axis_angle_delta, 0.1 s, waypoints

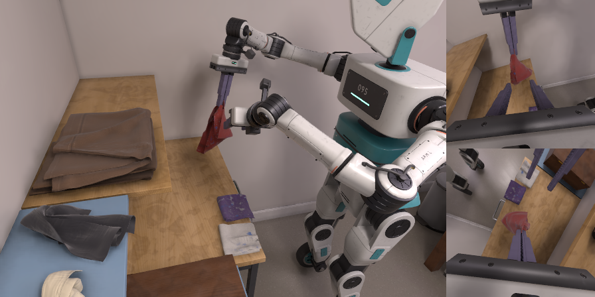R 568 -191 1134, 21 12 -97, 91 34 24, 2. L 550 -39 1121, 14 -79 -59, -98 -5 -17, 51. Base. Camera 764 756 1575, -18 -81 -55, -98 20 3

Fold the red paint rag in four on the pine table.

right position: 0.3 0.3 -0.1; rotation: 0.00 0.00 1.00 8.9; gripper: 0.0
left position: 0.0 -1.2 -0.4; rotation: -0.48 0.88 -0.02 1.6; gripper: 4.4
base: 0.0 0.0 0.0
